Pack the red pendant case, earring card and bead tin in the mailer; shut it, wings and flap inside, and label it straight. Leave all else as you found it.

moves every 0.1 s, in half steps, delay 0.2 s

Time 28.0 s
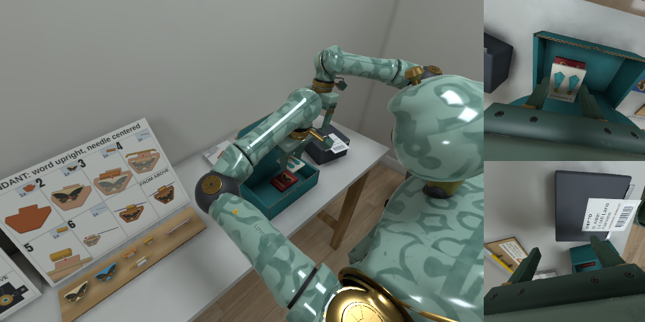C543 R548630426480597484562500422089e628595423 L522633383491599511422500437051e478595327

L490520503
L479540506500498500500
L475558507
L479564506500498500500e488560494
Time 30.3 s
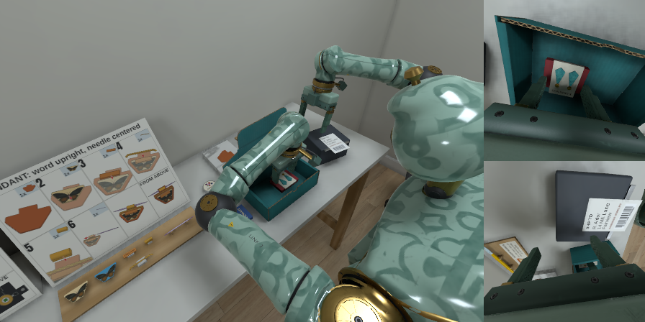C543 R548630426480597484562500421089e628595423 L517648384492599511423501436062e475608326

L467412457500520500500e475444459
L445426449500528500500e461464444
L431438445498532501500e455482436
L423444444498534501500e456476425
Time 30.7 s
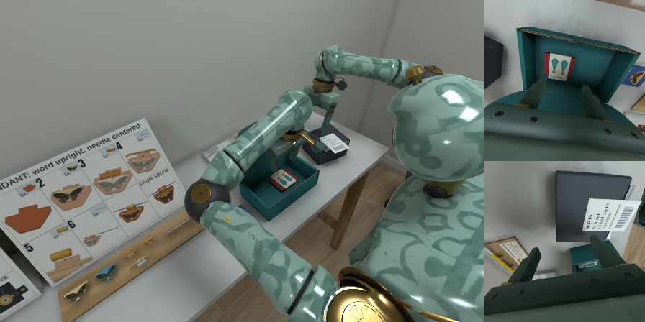C543 R548630426480597484562500421089e628595423 L514629378492599512419500442062e473594321

L424442442498536501500e462462416
L424442442498536501500e470460417
L421446448498538501500e477464419
L413450467498542501500e485468433
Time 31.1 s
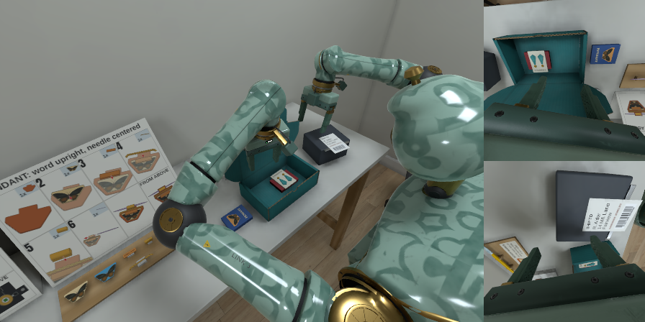C543 R548630426480597484562500421089e628595423 L499616366495599514407501464062e464589305

L410452489500544503500e494474457
L413468525500542503500e504486499
L418480557501542502500e513496536
L425500576501540502500e518514565
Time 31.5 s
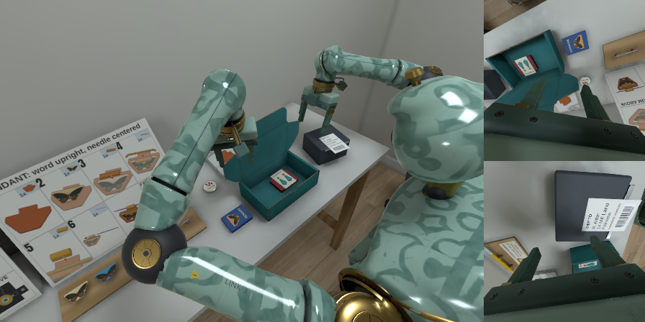C543 R548630426480597484562500421089e628595423 L481606359500599514400501494062e460582291

L434522582501540502500e521528575
L445548576501540502500e520542574
L455568569502540503500e517554568
L466586554502538503500
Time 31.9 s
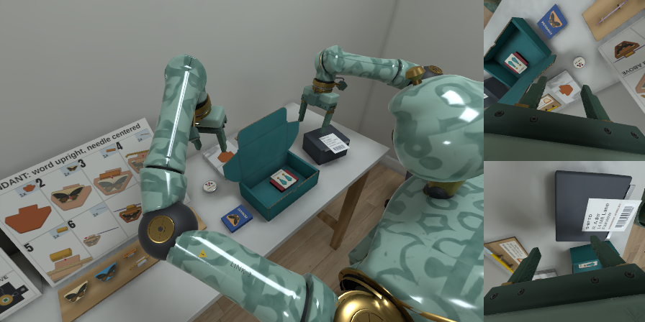C543 R548630426480597484562500421089e628595423 L465605373505599513403501524062e464584303

L476594544502534503500
L483584534501528502500
L489562524501520502500
L495534514501512502500
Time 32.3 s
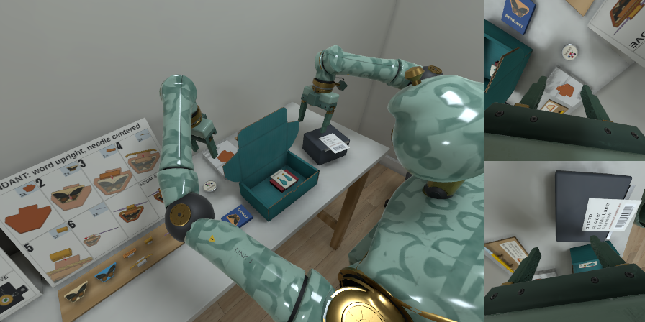C543 R548630426480597484562500421089e628595423 L457622385508599512414501551062e467597314

hold
hold
hold
hold
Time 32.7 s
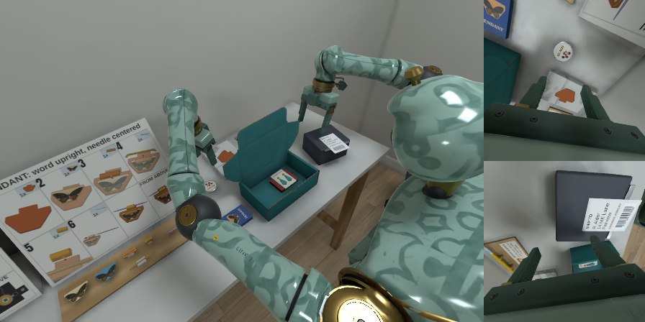C543 R548630426480597484562500421089e628595423 L455631388509599511420501559062e468602318

hold
L502498499
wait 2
L501528489500498500526
L504560479
L503580475502498499500
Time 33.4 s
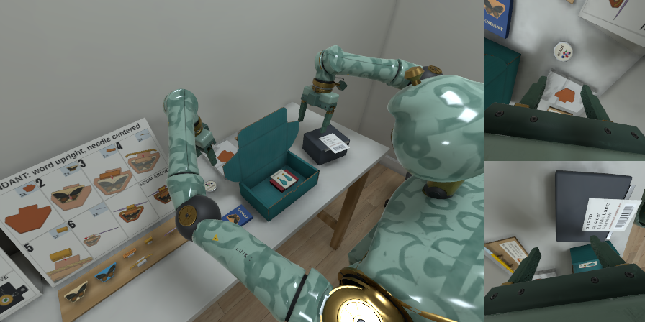C543 R548630426480597484562500421089e628595423 L455631388509599511419500559062e468602318

L505582473502498499500
L503570472
L502552473
L501542482500500500500
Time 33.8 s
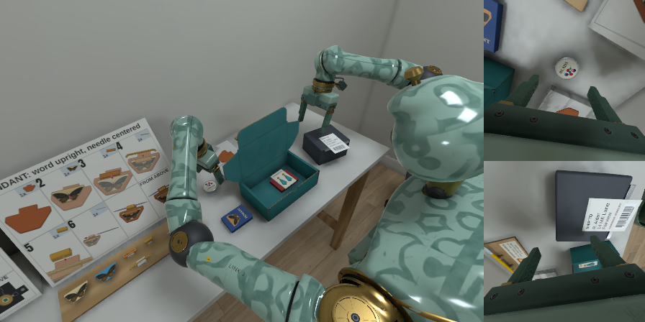C543 R548630426480597484562500421089e628595423 L456648382508599512418500558088e463614310

L501536492
L502522499
hold
hold
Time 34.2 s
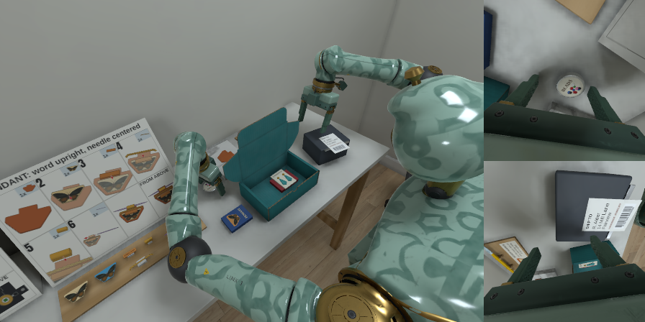C543 R548630426480597484562500421089e628595423 L456657379508599511418500558088e461621305

hold
L502498499500500500460
L502498499500500500460
L502498499500500500474
hold
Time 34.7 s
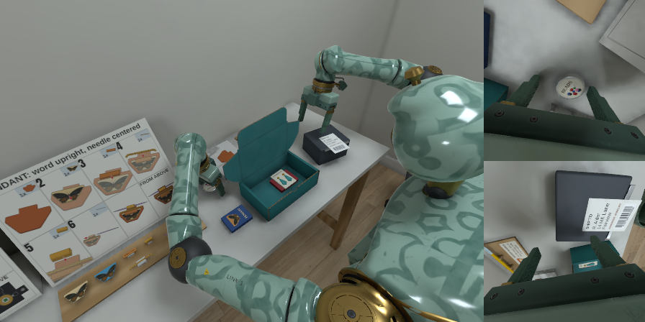C543 R548630426480597484562500421089e628595423 L456658379508599511418500558070e461622305

hold
L500498500500500500493
L500498500500500500504
hold
L501484504
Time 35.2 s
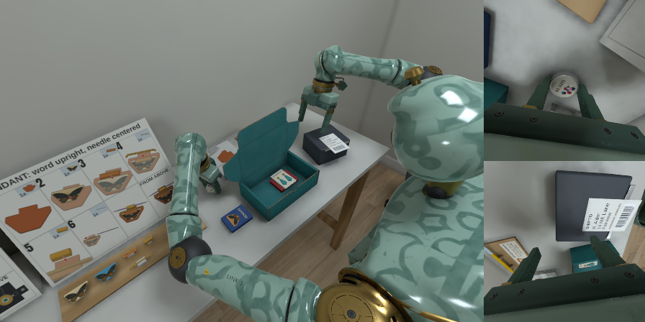C543 R548630426480597484562500421089e628595423 L456658379508599511418500558048e462622305

L501458514
L500428516
L491406502500498500500
L493396491500492500500
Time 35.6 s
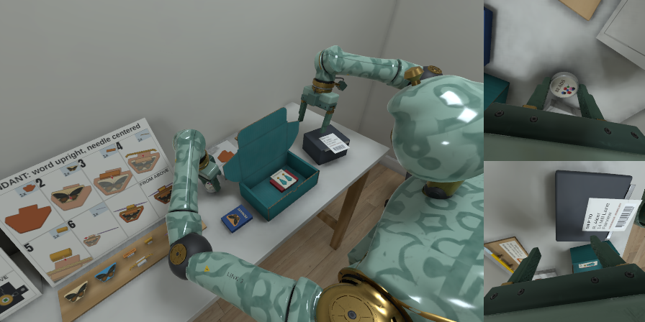C543 R548630426480597484562500421089e628595423 L456654381509599511418501558048e462619307

L502392486500480500500
L513392485498472501500
L520392484498466501500
L528398478499462498500
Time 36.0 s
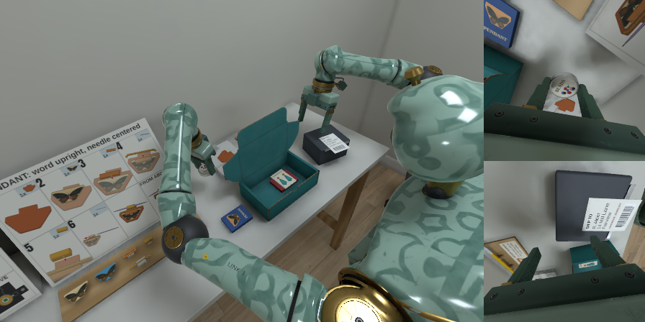C543 R548630426480597484562500421089e628595423 L455633380508599512414500551048e462605308

L538404468499458498500
L549422452499456498500
L558446434500456500500e492448441
L566474423499456498500e487468431
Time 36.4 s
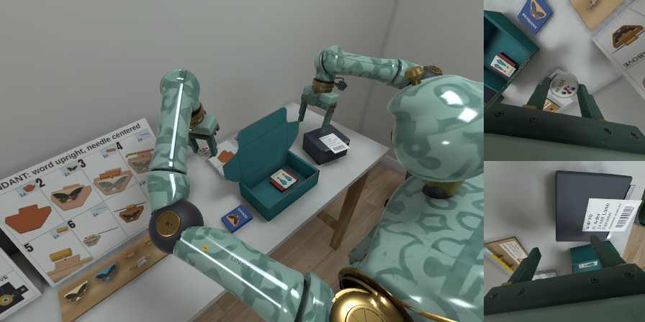C543 R548630426480597484562500421089e628595423 L461611376503599514403500525048e464587305

L574500422498456497500e489474430
L579526438498456497500
L581548464499454498500
L576566494499454498500
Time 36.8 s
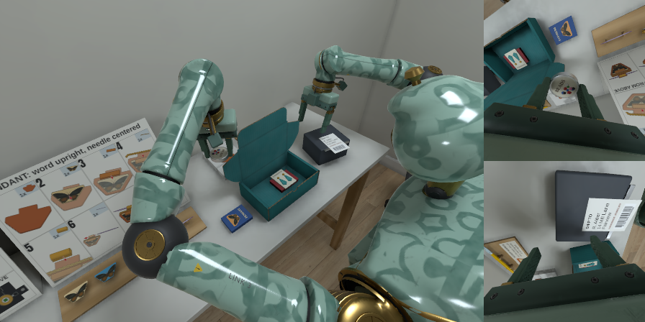C543 R548630426480597484562500421089e628595423 L475604362498599515400499492048e461578291

L570576519500458497500
L564580533500462497500
L562580540500462497500
L557574537503466498500
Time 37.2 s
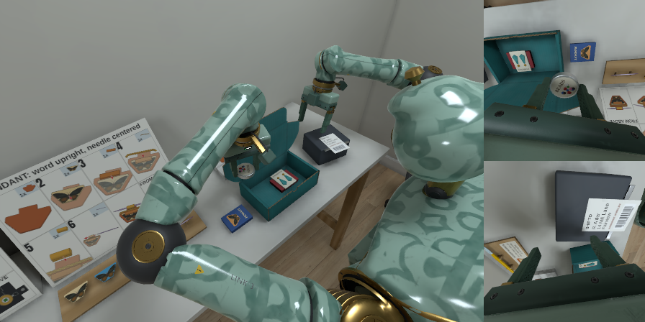C543 R548630426480597484562500421089e628595423 L491616360494599512409499459048e462577291

L546560530503474498500e514522550
L529538518502484499500
L515516509
hold
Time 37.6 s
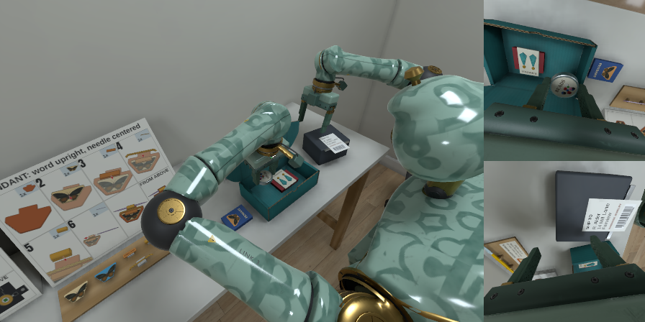C543 R548630426480597484562500421089e628595423 L502632367491599511422500438048e466579303

hold
hold
L497522505
L491546512
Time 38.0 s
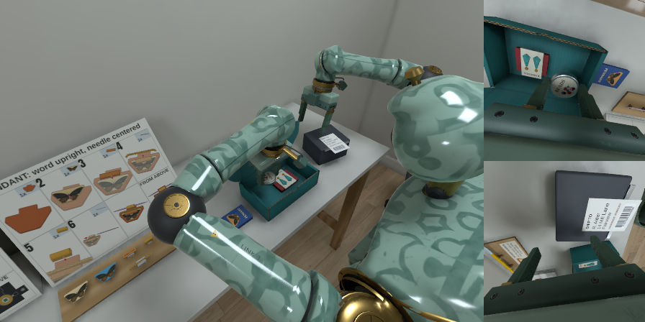C543 R548630426480597484562500421089e628595423 L503634369491599511423500436048e467580305

L491564515
L493570513502500499500
L496562508
L498550501
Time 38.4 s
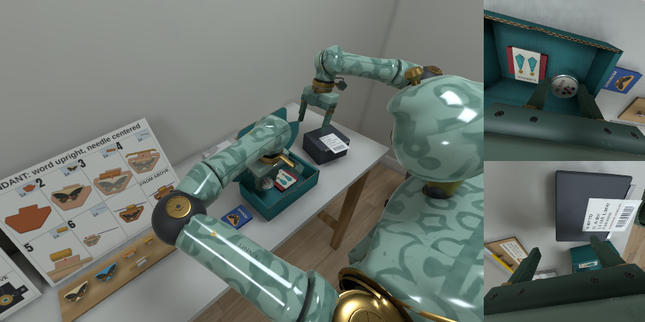C543 R548630426480597484562500421089e628595423 L502645371491599510423500436048e466586307

L502538499
L502528499
L502514499
hold
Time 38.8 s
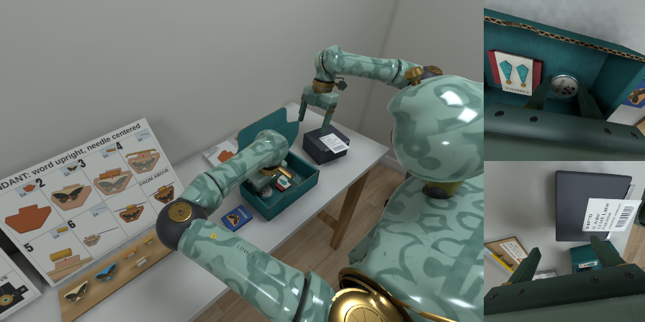C543 R548630426480597484562500421089e628595423 L501655372491599510423500436048e464593309

hold
L502502499500500500511
hold
hold
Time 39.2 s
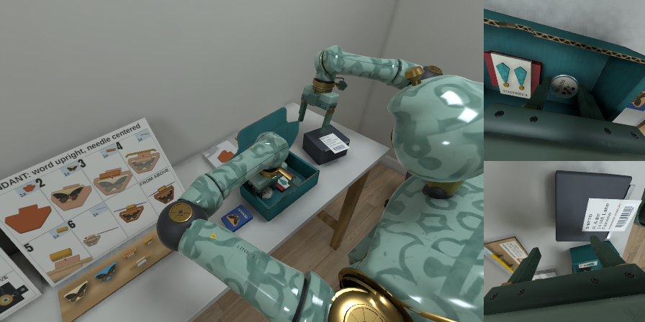C543 R548630426480597484562500421089e628595423 L501656372491599511423500436049e464594309

hold
hold
L499498498
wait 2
L502498499
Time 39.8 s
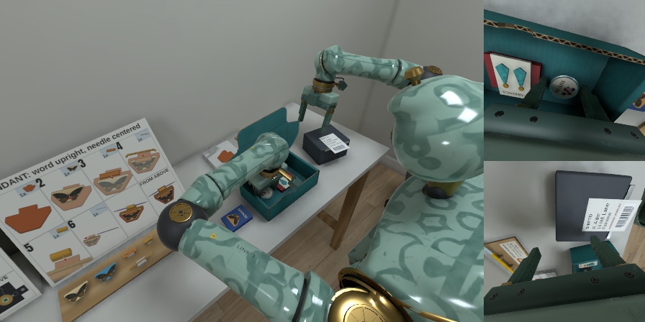C543 R548630426480597484562500421089e628595423 L501656372491599510423500436059e464595309

R502496499 L502494499
R500486497e499488496 L502486499e503486495
R500472497e499478493 L502474499e509470493
R502460496e499468488 L503462498503500500500e514454489
R503456498e499462486 L502456499e516446488
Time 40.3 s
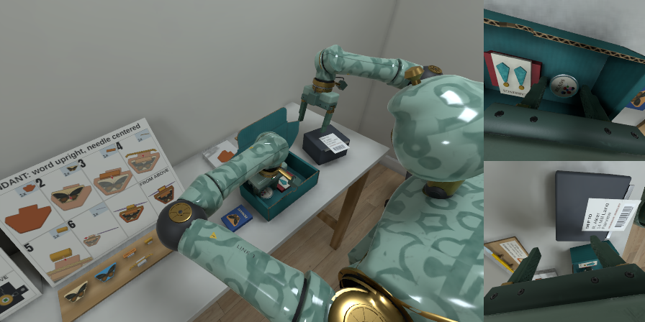C543 R548629426480597484562500421089e628594423 L501655372491599510423500436059e464593309

R502448499501500502500e498456484 L500448500e519440488
R500442497e498454484 L502442499e519440488
R500444497e495452484 L502444499e517444489
R502454499e496456485 L502452499e515450490
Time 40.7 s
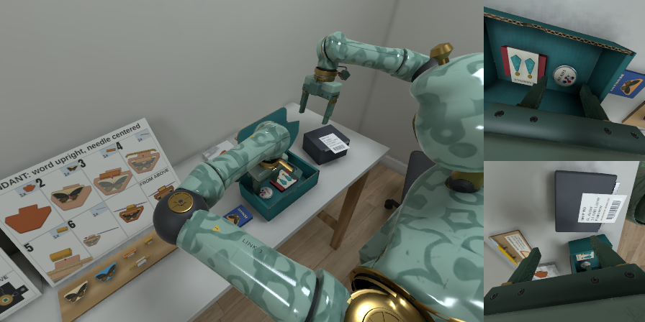C543 R549619426479597484562501421089e628586420 L501646372491599512423500436059e468582306

R502462499e497462487 L502460499e514458492
R502460499e496462485 L500460500e514458492
R500456497e496458485 L500456500e515454490
R500454497e495456484 L502454499e517454492
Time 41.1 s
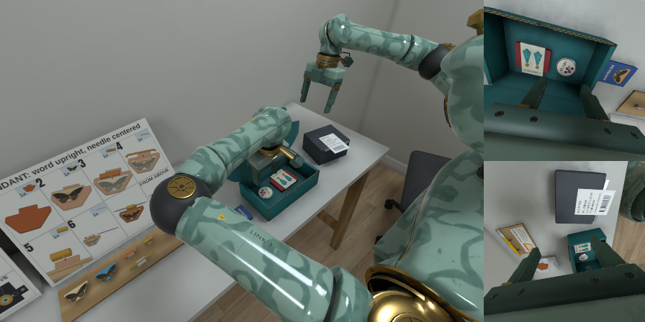C543 R549609426479597484562501421089e627576417 L502635371491599511423501436059e471571304

R500452500e493454485 L502452499e517452492
R500454500e493454485 L500454500e515454493
R500454500e493456485 L500454500e515456493
R500454500e493456485 L500454500e515456493
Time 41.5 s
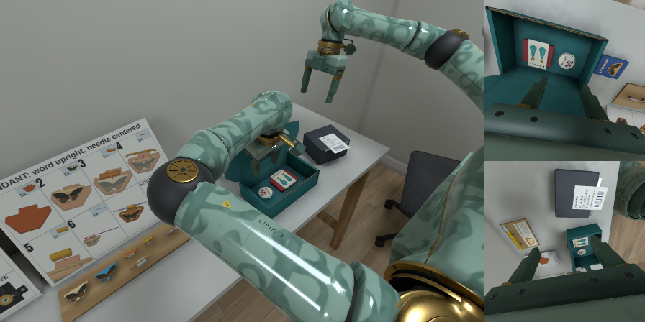C543 R549599426479597484562501421089e626567413 L502625371491599511423501436059e475561302

R500456500e493456485 L502456499e513456495
R500456500e493458485 L502456499e513456495
R500456500e492458486 L500454500e513456495
R500458500500500500500e492460486 L500458500e515458496
